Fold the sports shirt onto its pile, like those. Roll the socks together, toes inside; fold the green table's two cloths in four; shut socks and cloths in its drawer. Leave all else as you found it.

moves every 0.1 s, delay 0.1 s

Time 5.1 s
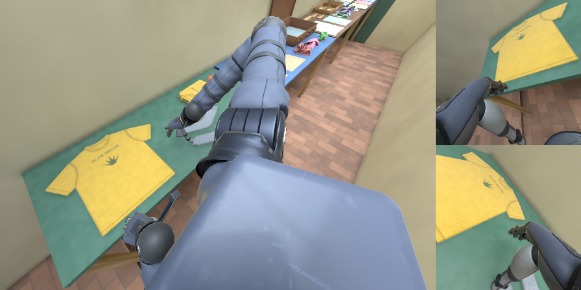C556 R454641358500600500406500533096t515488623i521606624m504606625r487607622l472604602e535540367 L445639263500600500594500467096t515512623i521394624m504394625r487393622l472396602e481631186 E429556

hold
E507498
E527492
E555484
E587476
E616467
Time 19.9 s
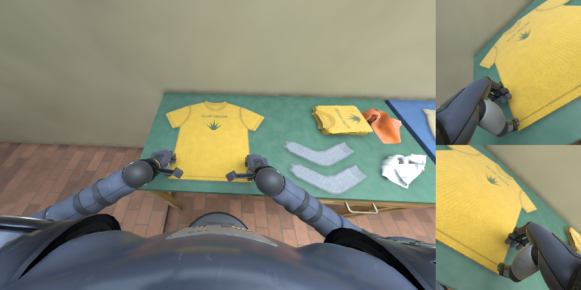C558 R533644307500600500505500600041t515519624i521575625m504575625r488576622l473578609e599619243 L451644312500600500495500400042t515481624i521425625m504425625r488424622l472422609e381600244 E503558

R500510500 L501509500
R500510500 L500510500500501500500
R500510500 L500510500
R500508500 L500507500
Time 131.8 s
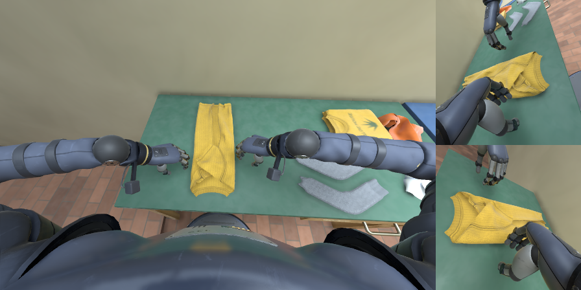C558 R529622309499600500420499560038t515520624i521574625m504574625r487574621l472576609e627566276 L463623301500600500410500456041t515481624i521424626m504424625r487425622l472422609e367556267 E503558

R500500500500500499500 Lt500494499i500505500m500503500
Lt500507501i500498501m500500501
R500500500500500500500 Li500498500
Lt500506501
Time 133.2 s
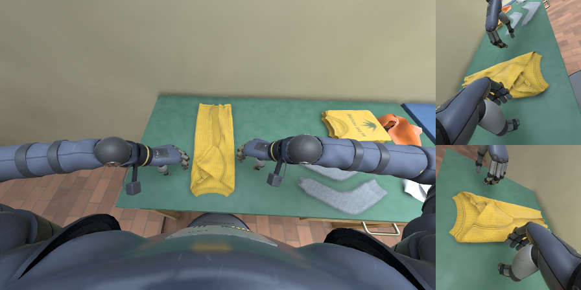C558 R530623307500600500421500562040t515520624i521574625m504574625r487575621l473577609e627567275 L463625301500600500410500456040t515481625i521426625m504426626r487425622l472423609e367555267 E503558

Re498491498 Le502490504
Re498490498 Le503489505
Re498489498 Le503487505
Re497490498 Le503488505
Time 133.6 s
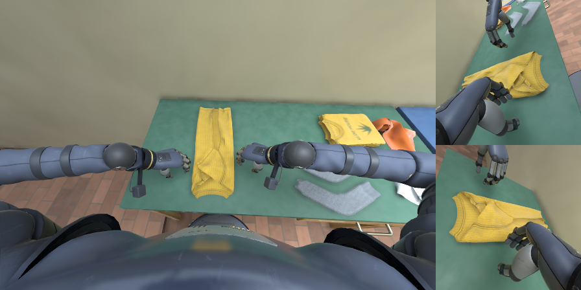C558 R530631307500600500421500562040t515520624i521574625m504574625r487575621l473577609e627570274 L463632301500600500410500456040t515481625i521426625m504426626r487425622l472423609e368559269 E503558

Re497489498 Le503489504
Re497489499 Le503489504
Re497490499 Le503489504
Re498492498 Le503491503
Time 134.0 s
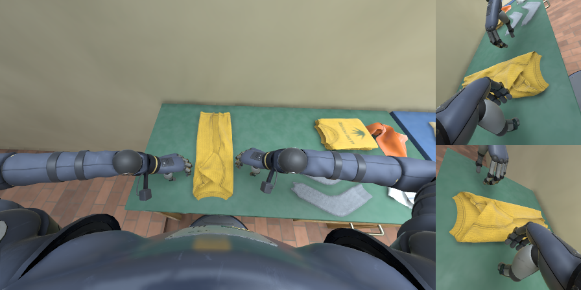C558 R530640307500600500421500562040t515520624i521574625m504574625r487575621l473577609e626574274 L463641301500600500410500456040t515481625i521426625m504426626r487425622l472423609e370562271 E503558

Re498493498 L500499499e502493502
R500499500e498494499 Le502494502
Re499496500 L500499500
hold
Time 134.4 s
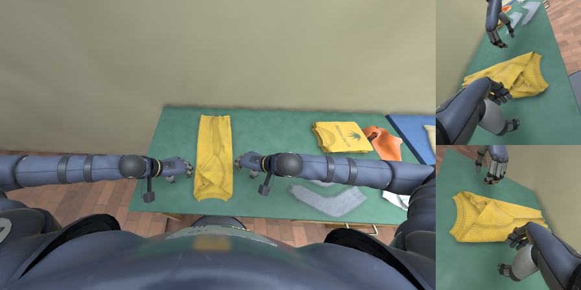C558 R530646307500600500421500562040t515520624i521574625m504574625r487575621l473577609e625577273 L463647301500600500410500456040t515481625i521426625m504426626r487425622l472423609e371565272 E503558

hold
hold
R494502492501504501500 L506502495500495500500r500501500
R487505485501508501500i500499500m500499500r500499500l500499500 L512504491501490499500t500499500m500501500l500501500
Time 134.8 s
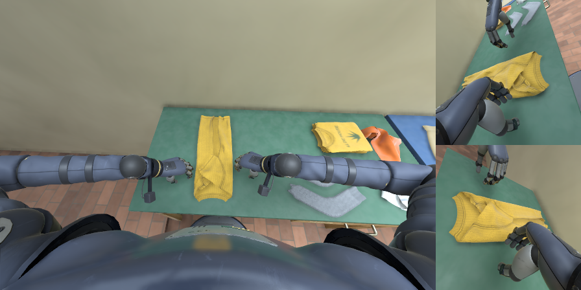C558 R530646307500600500422500562040t515520624i521574625m504574625r487575621l473577609e625577273 L463648301500600500410500456040t515481625i521426625m504426626r487425622l472423609e371565272 E503558

R483507481502509501500 L515505489502488498500
R484506482502509502500t500501500i501500500m500499500 L515505490502488498500t500498500r500501500l500501500
R484507482502510502500i500499500 L514506490502488498500t500499500i500501500
R484507483502510502500i501500500r500499500 L515505490502488498500t500499500m500501500r500501500l500501500
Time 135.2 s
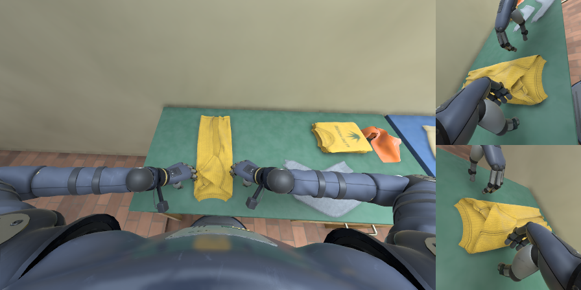C558 R523649300497600502431496572039t515520624i521574625m504573625r488574621l473576609e621587271 L469650297502600502420503441038t515480625i521426625m504426626r487426622l472424609e373574271 E503558

R484506482502509502500t501505500i500497500m500499500 L515505490502488498500
R484507482502509501500t500501500i499500500m500499500l500499500 L515505490502488498500t500499500r500501500l500501500
R484507482502509501500t501505500i499498500m500498500 L515506490502488498500i500501500
R485507484502509501500t500498500i500501500m500499500 L514506491502489498500
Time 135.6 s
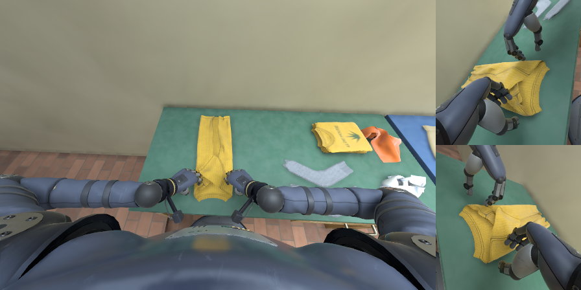C558 R516652292496600506442493581035t515523624i521572625m504573625r488573621l473575609e615599267 L476652293505600505432507427037t515479625i521427625m504427625r487427622l472425609e377585269 E503558

R491508490502506501500e488514493 L508508494501493499500
R497510496m500501500 L503509497501497500500
R500511500t500499500 L500510500
R500511500i500499500 L500511500
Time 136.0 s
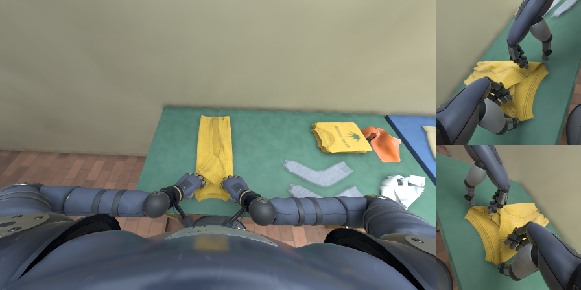C558 R513656289495600508448490585036t515521624i521573625m504572625r488573621l473575609e610606263 L479656291506600508439510422036t515479625i521428625m504427625r487427622l472425609e381593267 E503558

R500510500 L500511500
R499509499 L500510499
R500507499 L500507500
R500504500 L500504500
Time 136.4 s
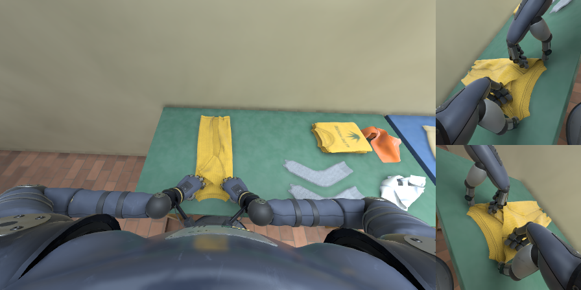C558 R512660289495600508448490585036t515521624i521572625m504573625r488573621l473575609e609607262 L479660291506600508439509422036t515479625i521428625m504427625r487427622l472425609e382594266 E503558

R501503501 L500502500
R500502500 L500502500
R500502500 L500503500
R500502500
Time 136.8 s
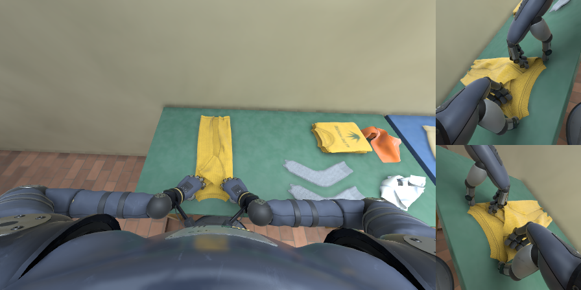C558 R512661289495600508448490585036t515521624i521572625m504573625r488573621l473575609e609607262 L479661291506600508439510422036t515479625i521428625m504427625r487427622l472425609e382595266 E503558

hold
hold
Rt500502500i500499500r500494500l500494500 L500502500499500500500t500496500i500502500m500501500r500506500l500506500
R500502501499500499500t501508499i500496500m500498500 Lt501488498i500506499m500504499
Rt501515497i500493499m500496499 Lt502480495i499510498m500506498
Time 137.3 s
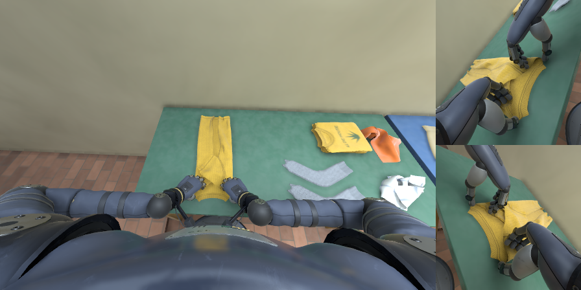C558 R512662289495600508448490585036t515521624i521572625m504573625r488572622l472574609e609607262 L479662291506600507439509422035t515478624i521428625m504427625r487428622l472426609e382595267 E503558

Rt501515497i500493499m500496499r500497500l500498500 Lt502479494i499511498m500507498r500503500l500503500
Rt501517495i500490497m500494498r500497500l500497500 L500501501500500501500t501485495i500508498m500506499r500503500l500503500
Rt501513496i499491498m500494499r500496500l500496500 Li500506499m500505500r500504500l500504500
Rm500494499 Lt500496499i500504499m500505500r500504500l500504500
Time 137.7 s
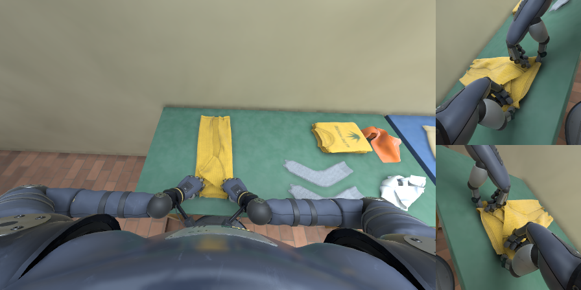C558 R512662289496600507447491585014t516537621i521564624m504568624r488566621l472569609e609607262 L479662291505600507438509422006t517457619i520439623m504434624r487434622l472432609e382595266 E503558

R500500500499500500500i500496500m500496500r500497500l500497500 L499500500499500500500t500496499i500505499r500504500l500504500
R500500500t500504500i500496500m500496500r500497500l500497500 Lt500495499i500505499m500505499r500504500l500503500
Rt500504499i500495499m500496500r500496500l500497500 Lt500494498i500505499l500503500
Rt500505499m500496500l500497500 L500501500t500494498i500506499m500504499r500503500
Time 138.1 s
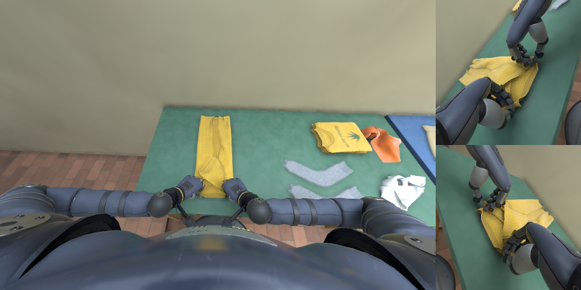C558 R512662289496600507447492585001t517545619i521558623m504563624r488563622l472564609e609607262 L479662291505600506438508422002t517456620i521441623m504437624r487438622l472437609e382595267 E503558

Rt501506498i500494498m500495499r500496500l500496500 Lt500493497m501504499r500503500l501502500
hold
Rt501507498i500493498r500497500l500497500 Lt500492497i499507498m500504499r500503499l500502500
R500501500499500499500m501497500 L500501499499500501500
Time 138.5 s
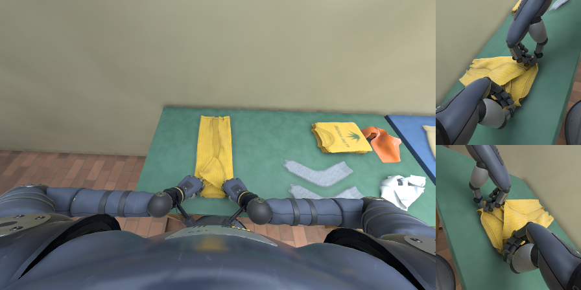C558 R512662289496600507447492585000t517545620i521558624m504559624r488558622l472560609e609607262 L479662291505600506438508422000t517456620i521442624m504439624r487440622l473439609e382595267 E503558

Ri500495499r500498500 Lm500504499l500502500
Rt500506497i499494498m500496499r500498500l500498500 L500501500t500491497i500508497m500504499r500502500
Rt501507497i499493498m500496499
Ri499492497r500498500l500498500 Lm500504499l500501500
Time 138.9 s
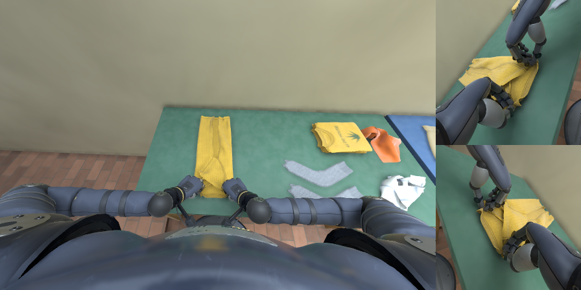C558 R512662289496600506447493585000t516547620i521556624m504558624r488555622l472557609e608607263 L479662291504600506438507422000t517456621i521442624m504440624r487442622l472441609e383595267 E503558

Lt500490496r500502500
Rt501508497m500496499 Lm501505499
hold
R500498500 L499499500
R500485501i500492498r500499500l500499500 L499486501i500509497l500501500
R500472503t501508497e502493509 L500473502e496489508
R500469505i500491497m500496499e502492512 L501470505r500501500
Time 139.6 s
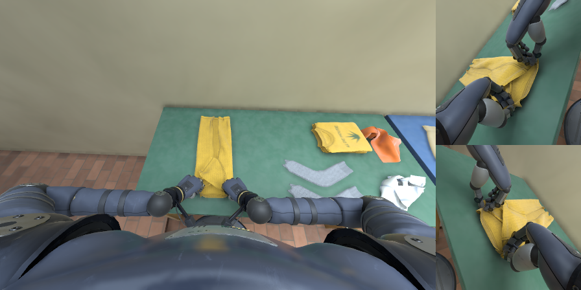C558 R512659289496600506447493585000t516548620i521556624m504557624r488554622l472556609e608607263 L479659291504600505438507422000t517455621i521441624m504442625r487444622l472442609e382594268 E503558

R500474508t501509496r500499500l501499500e501493512 L500474508t500490496m500504498
R500478511i499490496m501495498r500499500l501498500e500494512 L500478511i499509497
R500480513e500493512 L501479514
R500481516r500499500e500492513 L501481516t500489496i499510497r500501500
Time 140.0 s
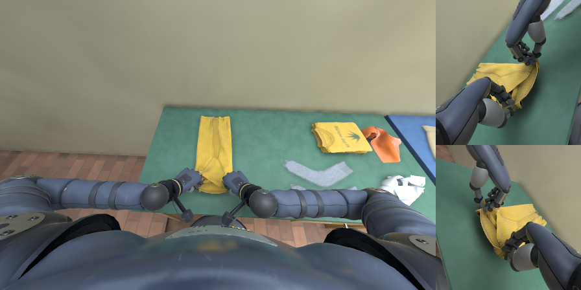C558 R513648292496600506447493585000t515548620i521555625m504556625r488553622l473555609e609604268 L479648294504600505438507422000t517455621i521441625m504442624r487445622l472443609e381590272 E503558

R500483519e500491514 L500482518l500501500
R500484522e500490515 L500484521m500504499
R500485523e500490515 L500485523r500501500
R500486525e500489515 L501486526t501488495i500511496m500505499l500501500
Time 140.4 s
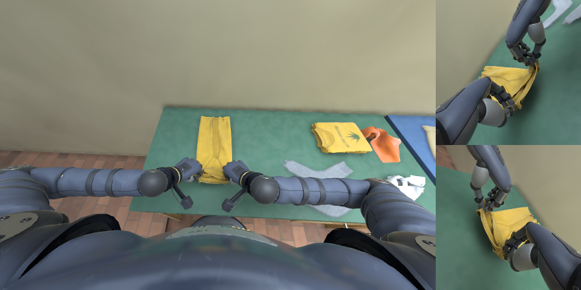C558 R513641300497600506447493585000t516548620i521555625m504556625r488552622l473553609e609600274 L479641302504600505438506422000t517455621i521441625m504442624r487445622l472444609e381585276 E503558

R501487528 L501487528m500505498
R501488530 L500488530r500501500
R500489531 L500489531
R500490532 L500490532
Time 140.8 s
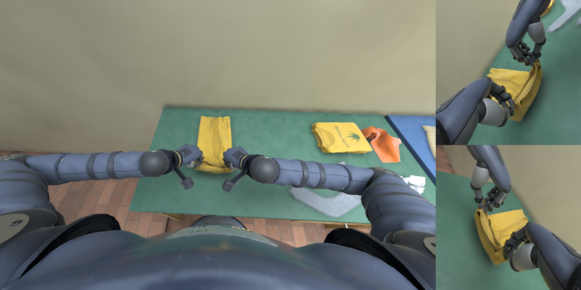C558 R513635312497600506447494585000t516548620i521555625m504556625r488552622l473553609e608595280 L479635313504600505438506422000t517455622i522442625m504443625r487446622l472445609e381581282 E503558

R501491533 L501491533
R501492535e498487514 L501492535l500501500
R501493536 L500493536
R500494536 L500494536
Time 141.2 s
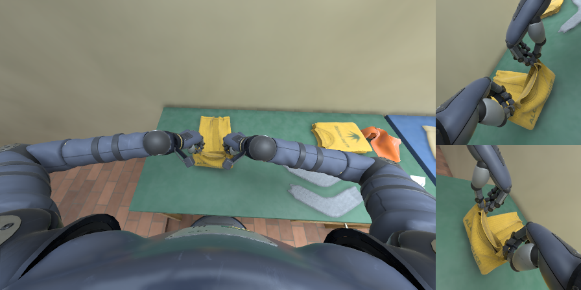C558 R513631326497600505447494585000t516548620i521555625m504556625r488552622l473553609e607590286 L479631328504600505438506422000t517455622i522442625m504444624r487447622l472445609e384578287 E503558

R500495536 L500495536e507492514
R501496536 L500496536e509493514
R501497536 L501497536e510496513
R501499536 L501499536e511496513
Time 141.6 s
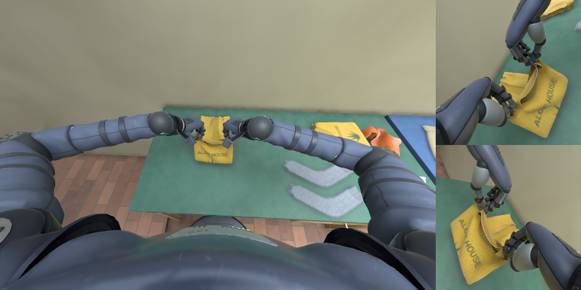C558 R513629341497600505447494585000t516548620i521555625m504556625r488552622l473553609e604586291 L479629343504600505438506422000t517455622i522442625m504444624r487447622l472446609e387574293 E503558

R501501535 L500500536
R500501535 L500501535
R500502534 L500502534501499499500
R500503533 L500503533
